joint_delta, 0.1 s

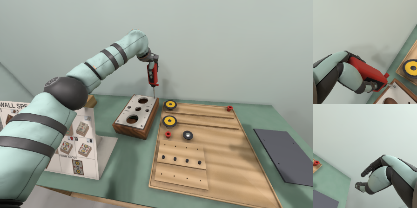R joints 30 73 29 111 90 -105 59, 519 -474 315, 34 -6 -94, 92 -18 34, 9, tips 13 24 104, 13 55 106, 5 37 62. L joints 102 37 -58 50 94 -83 43, 739 118 248, 0 0 -100, -97 26 0, 36, tips 14 -14 104, 18 -63 105, 3 -62 104. Torso joints 162. Base. Head 9 29. Camera 206 12 522, 73 13 -67, 15 -99 -4

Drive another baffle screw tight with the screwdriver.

R502501498499500500500501t500499500i500500500m500500500 L496500499501497503498485t502473493i499516496m500512496 B500500500
